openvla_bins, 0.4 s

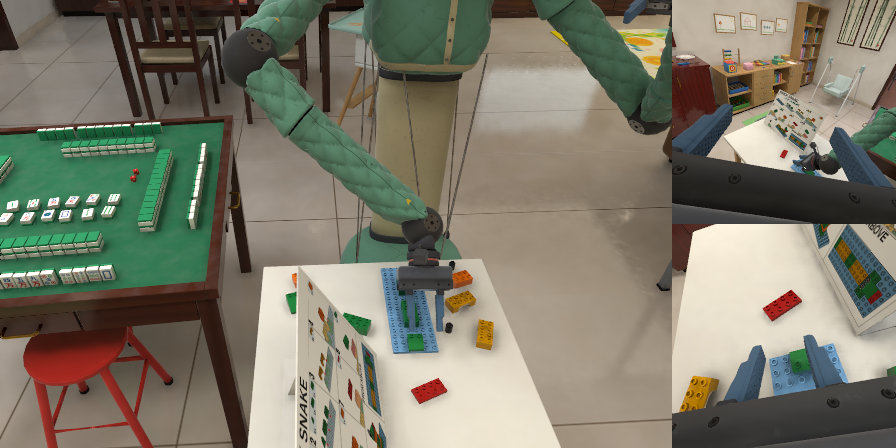R 185 209 1024, 0 98 -21, -100 0 1, 45. L 561 -347 843, -68 57 -47, -71 -34 62, 110. Camera 852, 0 -79 -62

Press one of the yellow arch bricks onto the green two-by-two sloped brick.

199 113 131 129 159 154 117 128 129 128 128 128 128 255
